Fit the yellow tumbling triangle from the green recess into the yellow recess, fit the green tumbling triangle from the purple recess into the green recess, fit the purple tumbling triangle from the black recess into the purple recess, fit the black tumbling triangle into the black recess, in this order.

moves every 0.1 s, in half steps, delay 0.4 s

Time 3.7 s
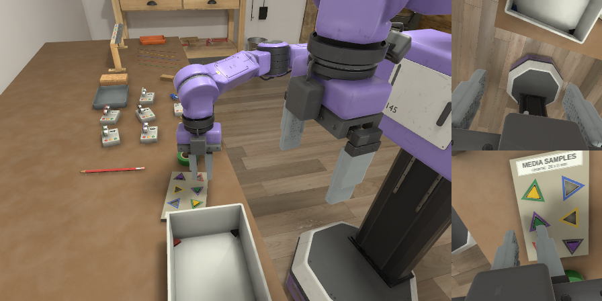C538 R488617369504599488400503492024e537568442 L529558316500600500465500594094e613507316

hold
hold
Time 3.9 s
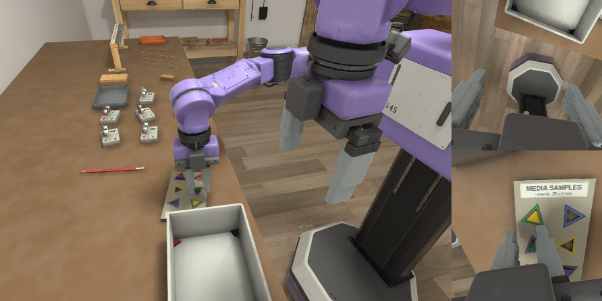C538 R487621363504599487402502481024e539569435 L529558316500600500465500594094e613507316

hold
hold
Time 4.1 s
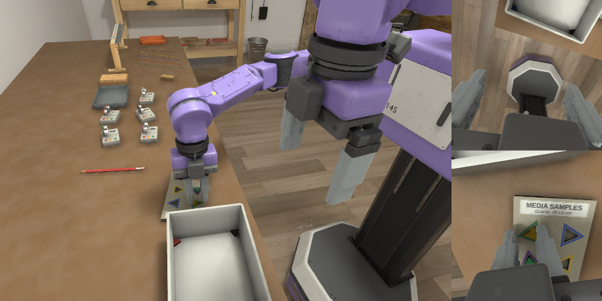C538 R487623360504599487403501476024e540569431 L529558316500600500465500594094e613507316

R498506498
R498512498
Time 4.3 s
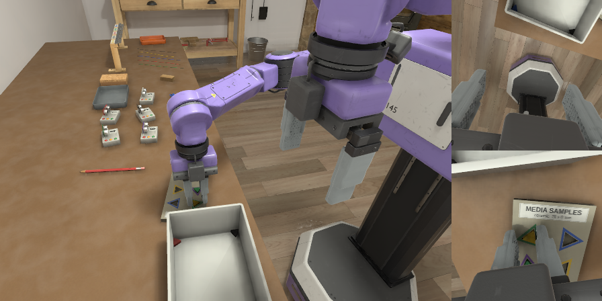C538 R487623360504599486403500475024e540569431 L529558316500600500465500594094e613507316

R500516498
R500516500
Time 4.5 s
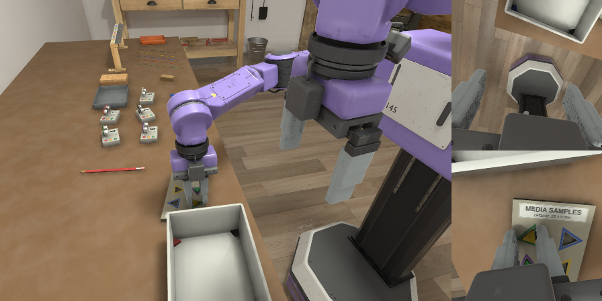C538 R487623360504599486403500475024e540569431 L529558316500600500465500594094e613507316

R500510500
hold
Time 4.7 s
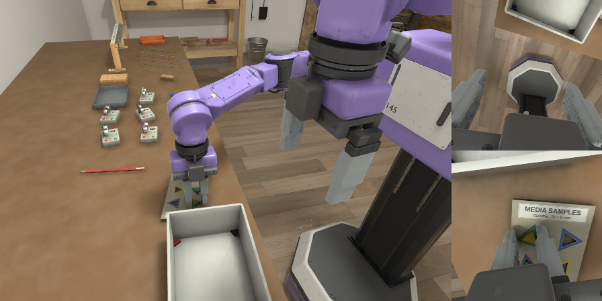C538 R486624360504599486403500475024e540570430 L529558316500600500465500594094e613507316

R500502500
R500502500500500500487
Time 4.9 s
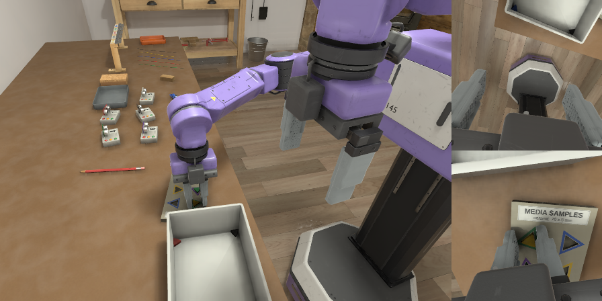C538 R486625360504599486403500475024e541570430 L529558316500600500465500594094e613507316

hold
hold
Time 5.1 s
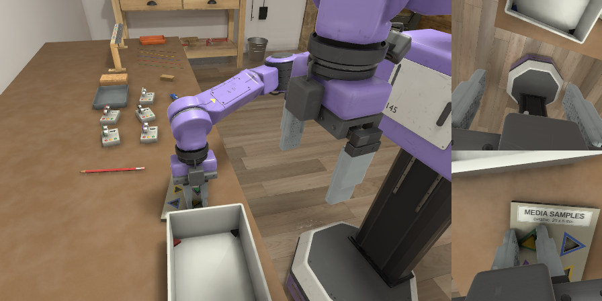C538 R486626360504599486403500475024e541571430 L529558316500600500465500594094e613507316

hold
R500498500
R500492500500500500495
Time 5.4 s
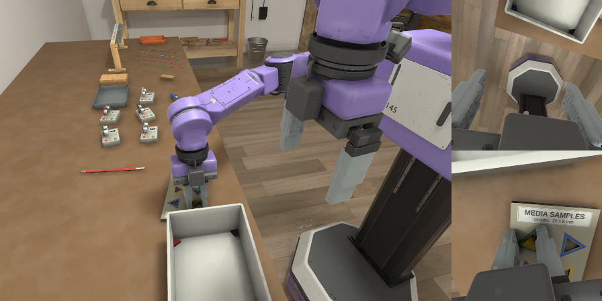C538 R486626360504599486403500475015e541571430 L529558316500600500465500594094e613507316

R500486500
R498478502
R493474507500504500500
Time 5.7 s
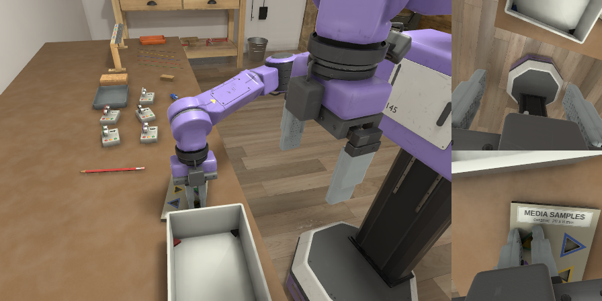C538 R486626360504599486403500475015e541571430 L529558316500600500465500594094e613507316

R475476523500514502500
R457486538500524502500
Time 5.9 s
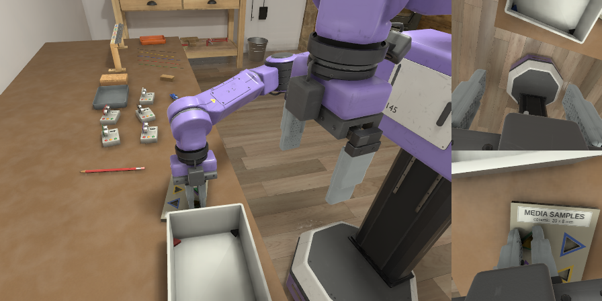C538 R486625360504599486403500475015e541570430 L529558316500600500465500594094e613507316

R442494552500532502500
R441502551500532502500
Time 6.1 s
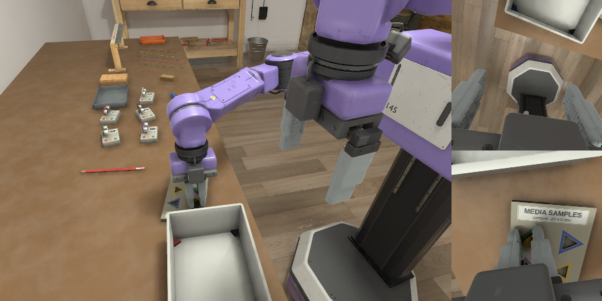C538 R486623360503599486403500476015e540569430 L529558316500600500465500594094e613507316

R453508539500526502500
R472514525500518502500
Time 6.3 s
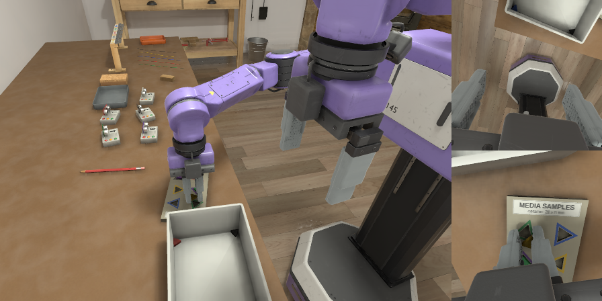C538 R483621363502599486402499482016e540568431 L529558316500600500465500594094e613507316

R487512512
R495508505500504500500
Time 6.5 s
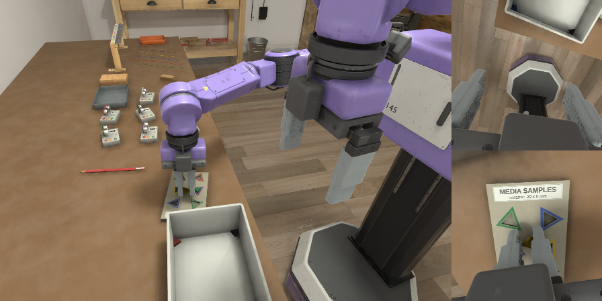C538 R477621368500599486400499493015e540568432 L529558317500600500465500594094e613507316

R500502500
hold
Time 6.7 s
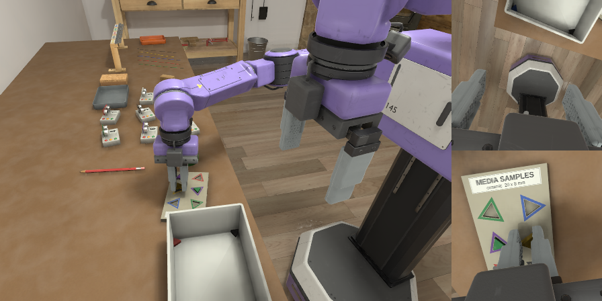C538 R474622371499599486400499499015e540568432 L529558316500600500465500594094e613507316

hold
R500504500
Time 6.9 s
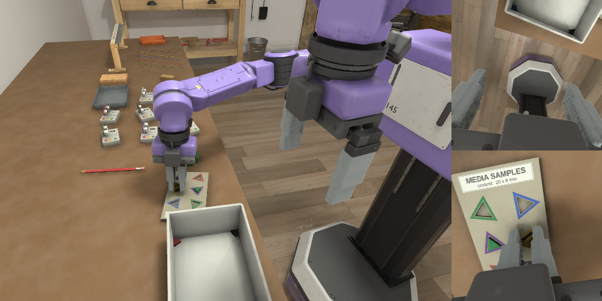C538 R473623371498599486400499501015e540569432 L529558316500600500465500594094e613507316

R500510500500502500500
R500512500
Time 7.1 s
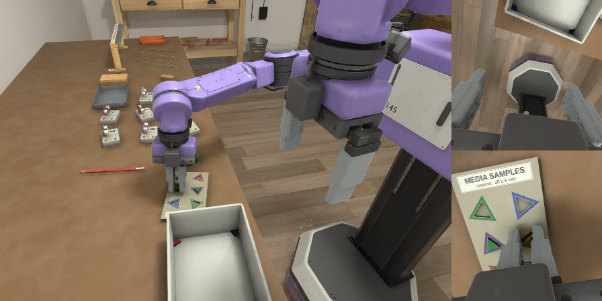C538 R474623371499599485400499501015e540569432 L529558316500600500465500594094e613507316

R500512500
R500510500
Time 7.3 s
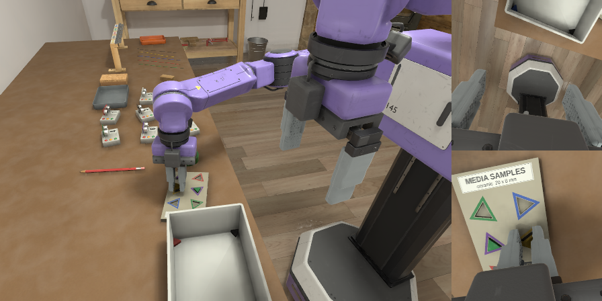C538 R474623371499599486400499501015e540569432 L529558316500600500465500594094e613507316

R502508500
hold
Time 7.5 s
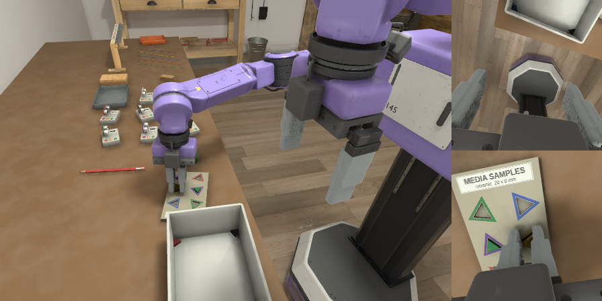C538 R474625371499599486400499502015e540569432 L529558316500600500465500594094e613507316

hold
R500500500
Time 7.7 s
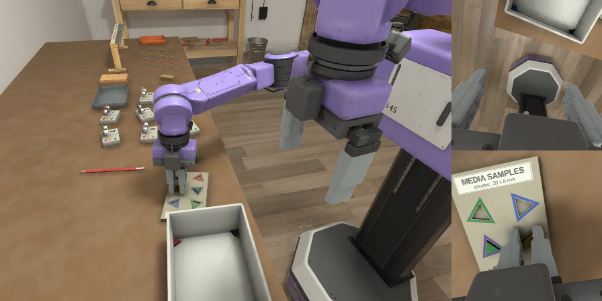C538 R473626371499599486400499502015e540570432 L529558316500600500465500594094e613507316

hold
hold
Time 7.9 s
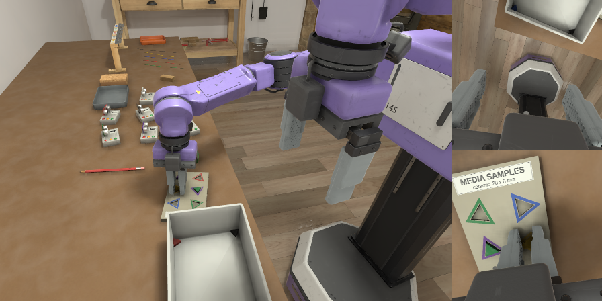C538 R474626371499599486400499502015e540570432 L529558316500600500465500594094e613507316

R500500500500500500510
R500500500500500500509
hold
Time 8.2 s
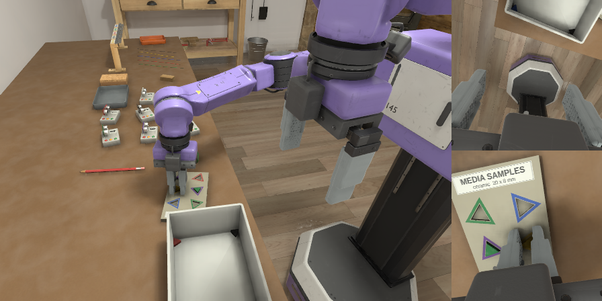C538 R474626371499599486400499502015e540570432 L529558316500600500465500594094e613507316

hold
R500498500
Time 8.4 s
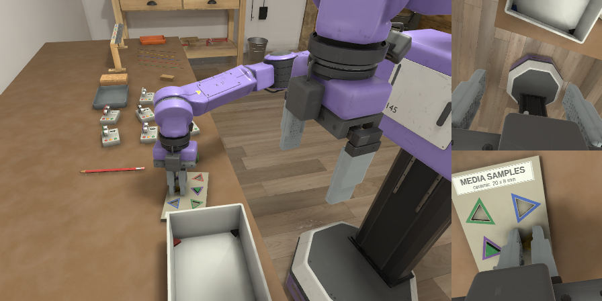C538 R474626371499599486400499502015e540570432 L529558316500600500465500594094e613507316

R500492500
R500484500
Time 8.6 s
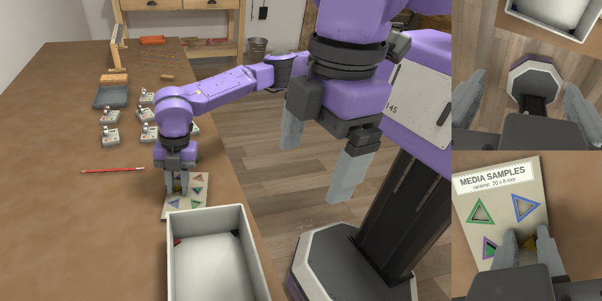C538 R474626371499599486400499502024e540570432 L529558316500600500465500594094e613507316

R504476501502504500500
R512470502504508499500
R524476505509520498500
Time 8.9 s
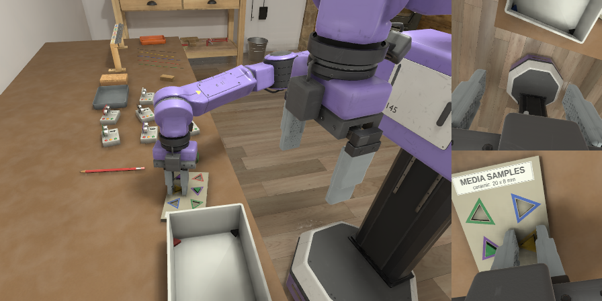C538 R474626371499599486400499502024e540570432 L529558316500600500465500594094e613507316

R537486508513530497500
R545496509515536495500
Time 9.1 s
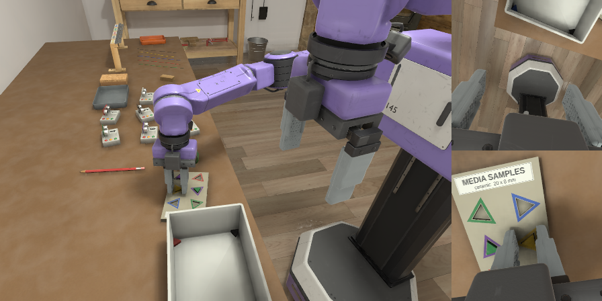C538 R474624371498599486400499502024e540569432 L529558316500600500465500594094e613507316

R545502509515538495500
R537508508513534497500
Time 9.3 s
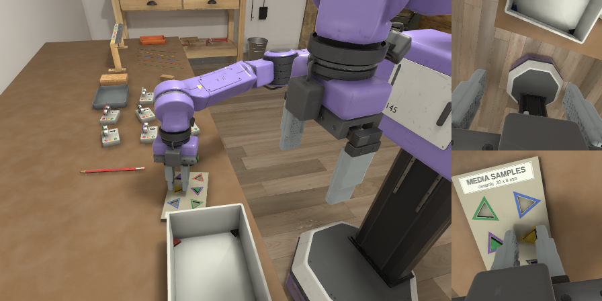C538 R475621371498599488400499507024e539568434 L529558316500600500465500594094e613507316

R527512506511526496500
R516512503507514497500
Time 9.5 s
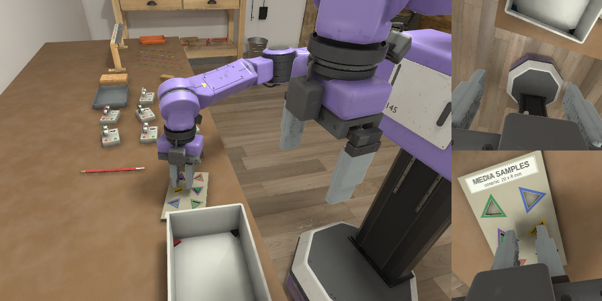C538 R479621372498600493402500518024e538568437 L529558316500600500465500594094e613507316

R508506502502506498500
hold
